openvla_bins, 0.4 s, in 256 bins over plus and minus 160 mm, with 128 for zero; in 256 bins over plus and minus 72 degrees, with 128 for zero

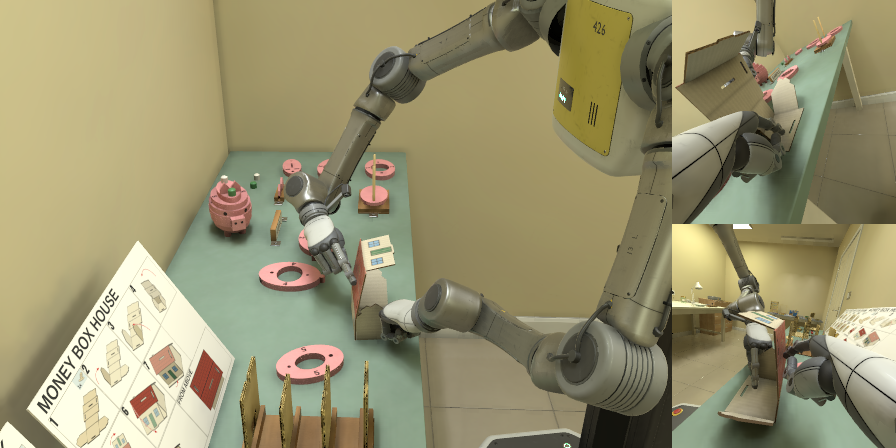R 29 112 1430, 48 87 7, -12 14 -98, 0, tips 27 86 102, 31 120 130, 5 44 71, -10 41 64. L 132 243 1343, -3 80 60, 64 48 -61, 0, tips 27 -85 102, 30 -119 131, 6 -44 69, -11 -40 63. Base. Camera 1606, -2 -88 -47

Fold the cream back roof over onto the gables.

140 132 125 128 128 129 0 128 128 128 128 127 129 128 128 128 128 128 128 128 128 128 128 128 128 0 128 128 128 129 128 127 128 128 128 128 128 128 128 128 128
